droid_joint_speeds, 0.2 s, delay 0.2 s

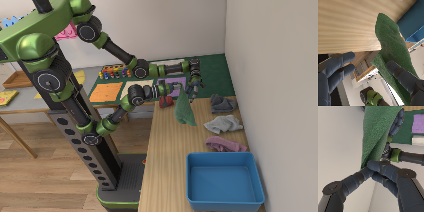R joints -9 -3 135 12 -48 -131, 556 -37 412, 52 74 -42, -85 41 -34, 0, tips 0 -5 143, 12 3 144, -12 7 145. L joints 6 30 60 80 -94 126, 597 82 209, -36 -68 -64, 48 -72 50, 52, tips 0 35 146, 12 -34 146, -12 -34 147. Torso joints 718. Base. Camera 651 -893 1062, -18 73 -66, 98 9 -17

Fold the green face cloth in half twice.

[0.00, 0.00, 0.00, 0.00, 0.00, 0.00, 1.00, 0.000, 0.000, 0.000, 0.000, 0.000, 0.000, 0.000, 0.000, 0.000, -0.08, 0.16, -0.34, 0.01, 0.13, 0.24, 0.60, 0.000, 0.000, 0.000, 0.000, 0.000, 0.000, 0.000, 0.000, 0.000, 0.000, 0.000, 0.000, 0.00]
